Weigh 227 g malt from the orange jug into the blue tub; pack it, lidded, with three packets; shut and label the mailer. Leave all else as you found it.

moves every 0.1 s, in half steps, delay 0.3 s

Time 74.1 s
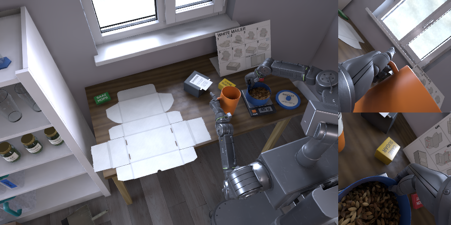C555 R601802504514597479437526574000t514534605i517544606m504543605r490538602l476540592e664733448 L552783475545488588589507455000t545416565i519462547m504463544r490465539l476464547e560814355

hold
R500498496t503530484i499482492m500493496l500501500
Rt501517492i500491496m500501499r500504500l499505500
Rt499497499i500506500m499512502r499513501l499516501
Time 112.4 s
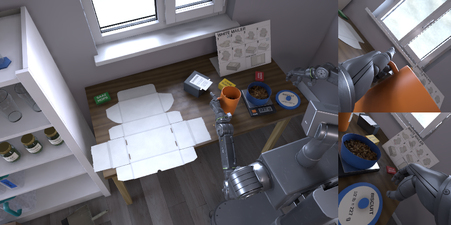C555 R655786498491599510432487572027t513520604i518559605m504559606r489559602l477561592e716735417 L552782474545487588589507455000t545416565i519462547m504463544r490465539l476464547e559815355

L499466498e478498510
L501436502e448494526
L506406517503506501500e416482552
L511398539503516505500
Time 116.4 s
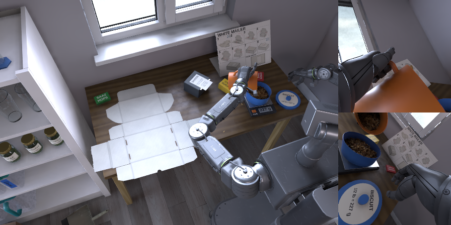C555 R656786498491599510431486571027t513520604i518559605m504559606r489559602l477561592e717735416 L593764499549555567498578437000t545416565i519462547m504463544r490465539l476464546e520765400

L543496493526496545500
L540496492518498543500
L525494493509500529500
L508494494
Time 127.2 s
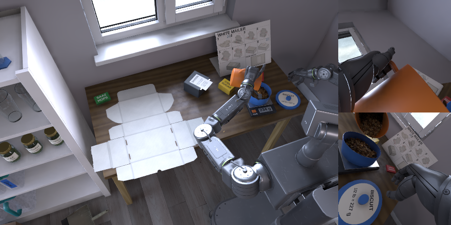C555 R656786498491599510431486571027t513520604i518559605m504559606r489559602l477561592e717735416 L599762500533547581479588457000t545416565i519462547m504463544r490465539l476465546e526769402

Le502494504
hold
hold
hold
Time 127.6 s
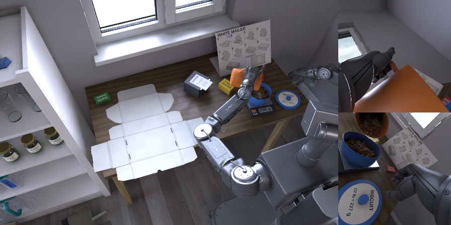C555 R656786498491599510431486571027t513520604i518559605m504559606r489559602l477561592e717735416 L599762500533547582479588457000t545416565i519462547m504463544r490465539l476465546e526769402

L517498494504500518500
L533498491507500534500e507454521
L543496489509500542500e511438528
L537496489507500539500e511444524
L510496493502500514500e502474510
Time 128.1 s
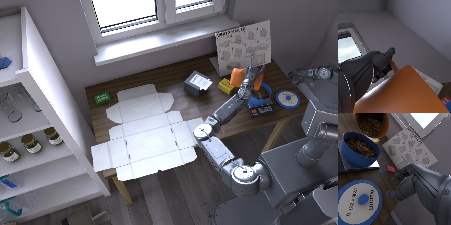C555 R656786498491599510431486571027t513520604i518559605m504559606r489559602l477561592e717735416 L600762500532548582477588458000t545416565i519462547m504463544r490465539l476465546e526769402

L482496499496500486500e494514492
L461496502492500468500e492540484
L458498504492500464500e493548479
L469498504494500474500e498534486
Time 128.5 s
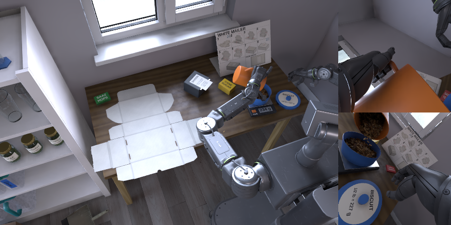C555 R657786498491599510431486571027t513520604i518559605m504559606r489559602l477561592e717735416 L606762499522550584460583462000t545416565i519462547m504463544r490465539l476465546e527761405

Le501516493
L495496498
hold
hold
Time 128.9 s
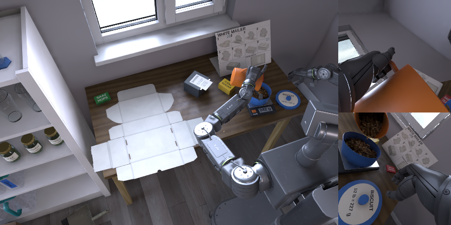C555 R656786498491599510431486571027t513520604i518559605m504559606r489559602l477561592e717735416 L600762500532548582476587458000t545416565i519462547m504463544r490465539l476465546e526768402

hold
hold
hold
hold
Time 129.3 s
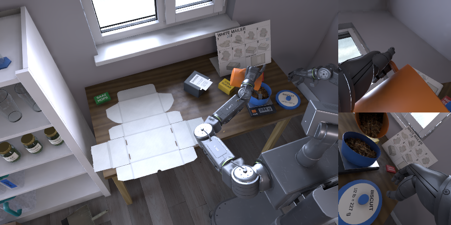C555 R656786498491599510431486571027t513520604i518559605m504559606r489559602l477561592e717735416 L599762500533548582478588458000t545416565i519462547m504463544r490465539l476465546e526769402

hold
hold
hold
hold
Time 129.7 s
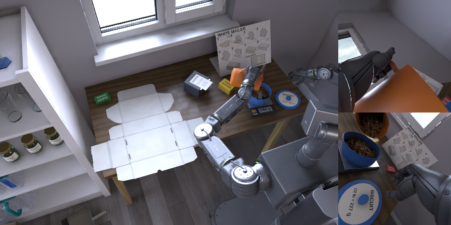C555 R656786498491599510431486571027t513520604i518559605m504559606r489559602l477561592e717735416 L599762500533548582478588458000t545416565i519462547m504463544r490465539l476465546e526769402

L515496493503500516500
L531498490506500532500e505456520
L541496488508500540500e510442526
L537496489507500539500e511444524
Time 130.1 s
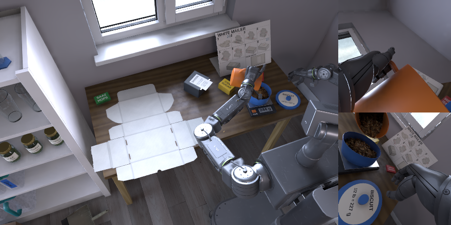C555 R656786498491599510431486571027t513520604i518559605m504559606r489559602l477561592e717735416 L599762500533548582478588458000t545416565i519462547m504463544r490465539l476465546e526769402

L510496493502500514500e505476511
L482498499496500486500e495514494
L461498502494500468500e490538483
L458496504492500464500
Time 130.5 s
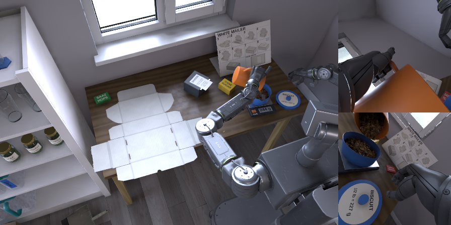C555 R656786498491599510431486571027t513520604i518559605m504559606r489559602l477561592e717735416 L605762499523549584462584461000t545416565i519462547m504463544r490465539l476465546e527762405

L470496503494500474500
hold
L495498498
hold
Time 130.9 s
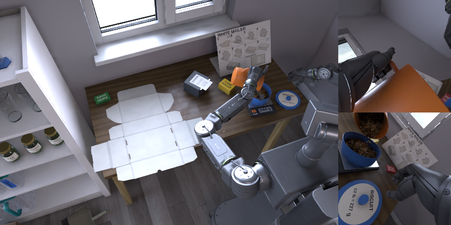C555 R656786498491599510431486571027t513520604i518559605m504559606r489559602l477561592e717735416 L601762500530548582472587459000t545416565i519462547m504463544r490465539l476465546e526765403

hold
hold
hold
hold
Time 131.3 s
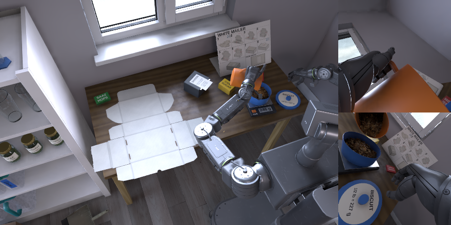C555 R656786498491599510431486571027t513520604i518559605m504559606r489559602l477561592e717735416 L600762500533548582478588458000t545416565i519462547m504463544r490465539l476465546e526768402

hold
L516498492504500518500
L533498489507500534500
L545496488508500545500
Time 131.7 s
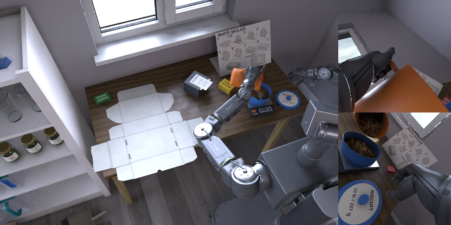C555 R656786498491599510431486571027t513520604i518559605m504559606r489559602l477561592e717735416 L599762500533548582478588458000t545416565i519462547m504463544r490465539l476465546e526768402

L539496489506500541500
L511496495502500514500
L482496499496502486500e495516494
L461496502493502466500e490542483
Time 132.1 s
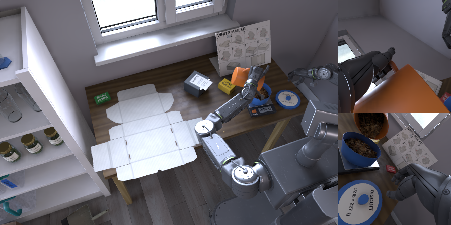C555 R656786498491599510431486571027t513520604i518559605m504559606r489559602l477561592e717735416 L604762499525549583465585461000t545416565i519462547m504463544r490465539l476465546e527763404

L458496504492500464500e491544480
L470498501494500474500e496532486
Le501518493
Le502506499
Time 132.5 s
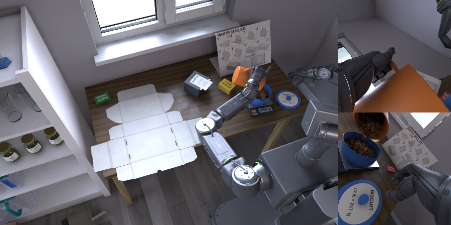C555 R656786498491599510431486571027t513520604i518559605m504559606r489559602l477561592e717735416 L603762499527549583466585460000t545416565i519462547m504463544r490465539l476465546e526763404

hold
hold
hold
L498496496
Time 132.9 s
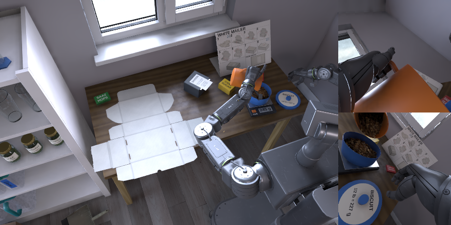C555 R656786498491599510431486571027t513520604i518559605m504559606r489559602l477561592e717735416 L600762500532548582476588458000t545416565i519462547m504463544r490465539l476465546e526768402

hold
hold
hold
hold
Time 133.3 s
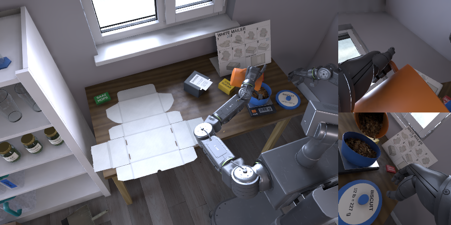C555 R656786498491599510431486571027t513520604i518559605m504559606r489559602l477561592e717735416 L600762500532548582476588458000t545416565i519462547m504463544r490465539l476465546e526768402

hold
hold
hold
hold
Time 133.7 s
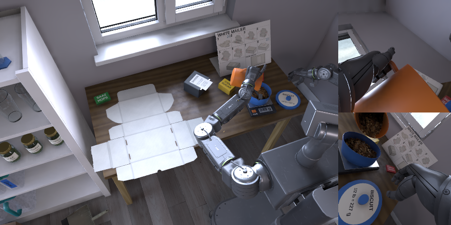C555 R656786498491599510431486571027t513520604i518559605m504559606r489559602l477561592e717735416 L600762500532548582476588458000t545416565i519462547m504463544r490465539l476465546e526768402

hold
L515498495504500518500e505474511
L532498492507500534500e510452522
L543496489509500542500e515438528
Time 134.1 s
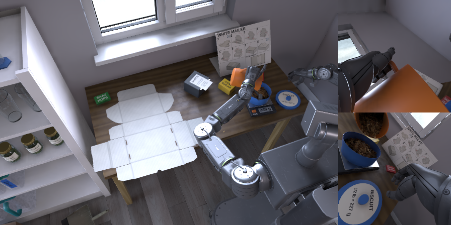C555 R656786498491599510431486571027t513520604i518559605m504559606r489559602l477561592e717735416 L600762500532548582476588458000t545416565i519462547m504463544r490465539l476465546e526768402

L539498489507500539500e514442525
L510496493502500514500e504476509
L481496498496500486500e495514494
L461496502492500468500e490540483
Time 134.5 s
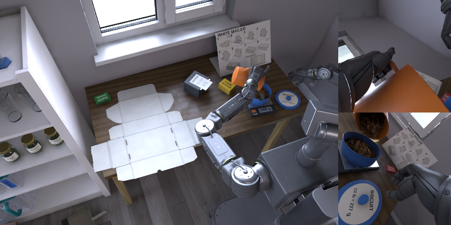C555 R656786498491599510431486571027t513520604i518559605m504559606r489559602l477561592e717735416 L604762499526549583464585461000t545416565i519462547m504463544r490465539l476465546e527763405

L458498504492500464500e491548480
L469498504494500474500e496534486
Le499516494
hold
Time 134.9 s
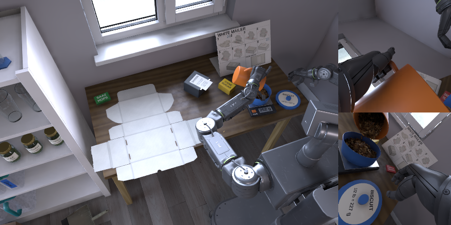C555 R656786498491599510431486571027t513520604i518559605m504559606r489559602l477561592e717735416 L604762499526549583465585460000t545416565i519462547m504463544r490465539l476465546e526763404

hold
L498496496
hold
hold
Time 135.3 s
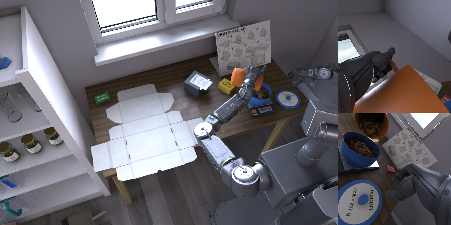C555 R656786498491599510431486571027t513520604i518559605m504559606r489559602l477561592e717735416 L600762500532548582475587458000t545416565i519462547m504463544r490465539l476465546e526767403

hold
hold
hold
hold
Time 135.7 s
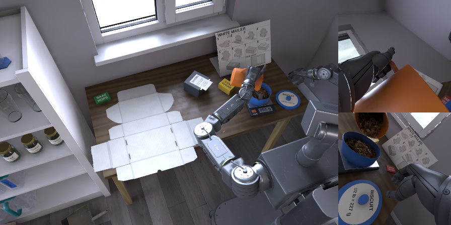C555 R656786498491599510431486571027t513520604i518559605m504559606r489559602l477561592e717735416 L600762500532548582475588458000t545416565i519462547m504463544r490465539l476465546e526767402

L516496492504500518500
L533498489507500534500
L543498489507500543500
L539498489507500539500
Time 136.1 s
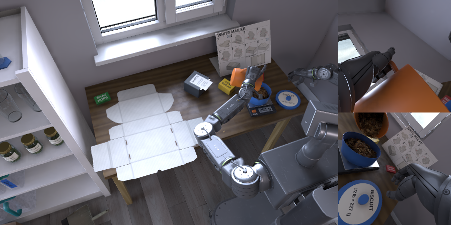C555 R656786498491599510431486571027t513520604i518559605m504559606r489559602l477561592e717735416 L600762500532548582475588458000t545416565i519462547m504463544r490465539l476465546e526767402

L511496495502500514500e504474509
L482496499496500486500e495512494
L461496502492500468500e488538484
L458496504492500464500e491546480
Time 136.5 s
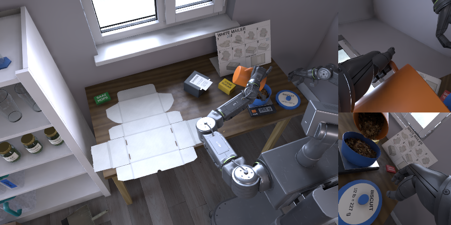C555 R656786498491599510431486571027t513520604i518559605m504559606r489559602l477561592e717735416 L606762499522550584458583462000t545416565i519462547m504463544r490465539l476465546e528760406

L470496501494500474500e496534486
Le499516494
Le502504499
Le503500501
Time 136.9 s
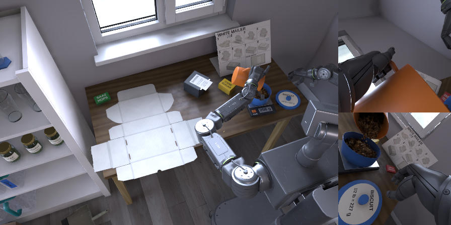C555 R656786498491599510431486571027t513520604i518559605m504559606r489559602l477561592e717735416 L602762499528549582469586459000t545416565i519462547m504463544r490465539l476465546e526764404

Le504498505
Le502496504
Le502496504
Le501496502
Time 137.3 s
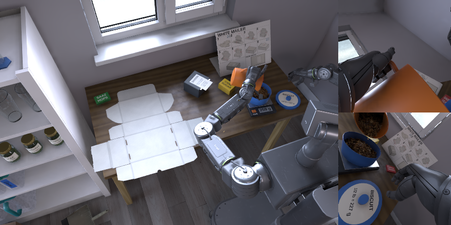C555 R656786498491599510431486571027t513520604i518559605m504559606r489559602l477561592e717735416 L601762500531548582474587458000t545416565i519462547m504463544r490465539l476465546e526767403

Le501496502
Le501496502
Le501496502
L488498499500500491500e503512497
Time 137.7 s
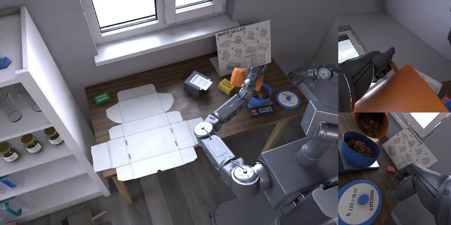C555 R656786498491599510431486571027t513520604i518559605m504559606r489559602l477561592e717735416 L601762500531548582474587458000t545416565i519462547m504463544r490465539l476465546e526767403

L469498504496500473500e503538483
L449502508493498452500e509564472
L436504510491498442500e517578466
L432504510491498438500e525580464
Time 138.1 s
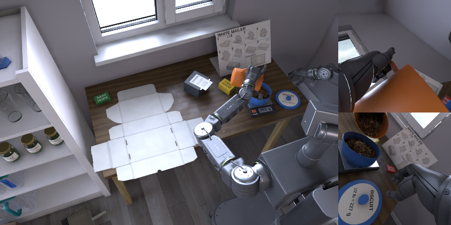C555 R656786498491599510431486571027t513520604i518559605m504559606r489559602l477561592e717735416 L600762500533547582477588458000t545416565i519462547m504463544r490465539l476465546e526767402

L432502510490498436500e532574465
L432500510490498436500e538566469
L429498509490498436500l500499499e540554473
L429496509490498436500e540544477
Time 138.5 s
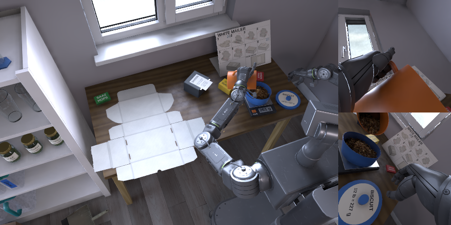C555 R656786498491599510431486571027t513520604i518559605m504559606r489559602l477561592e717735416 L590762502547538580507588454000t545416565i519462547m504463544r490465539l476464546e528779397

L431496508488498437500e538536482
L434498509488500437500e536528488
L434500509488500437500e533522491
L435502508488498435500e527516492
